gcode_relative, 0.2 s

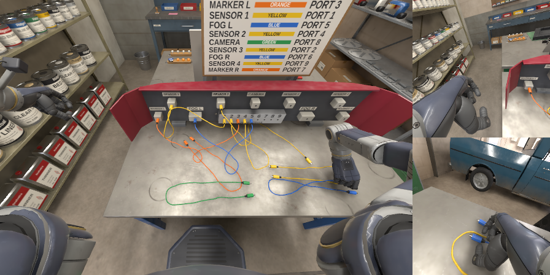R 355 -612 814, 0 -37 -93, -100 1 0, 15, tips 17 26 106, 17 68 108, 6 43 74, -10 40 66, -22 39 59. L 472 446 1104, 19 -32 -93, -87 -50 0, 15, tips 18 -26 106, 17 -69 107, 6 -44 74, -10 -41 66, -22 -40 59. Base. Head 0 52. Camera 108 0 1434, 61 0 -79, 0 -100 0

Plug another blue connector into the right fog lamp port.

T1 G91 G1 X-3.0 Y-3.7 Z-10.5 A0.0 B0.0 C0.2 S15.4
